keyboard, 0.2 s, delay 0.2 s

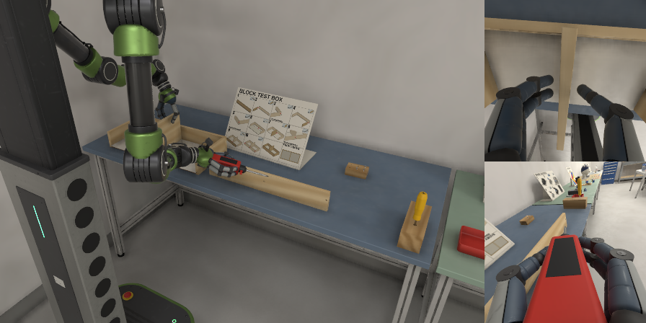R -34 735 1226, 95 29 -13, -15 5 -99, 35, tips 0 -26 144, 12 26 146, -12 26 146. L -358 752 1699, -7 100 1, 85 7 -52, 36, tips 0 27 145, 12 -26 146, -12 -25 146. Base. Camera 905, 0 50 86, 100 1 0

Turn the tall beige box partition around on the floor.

R> x15 L> r12
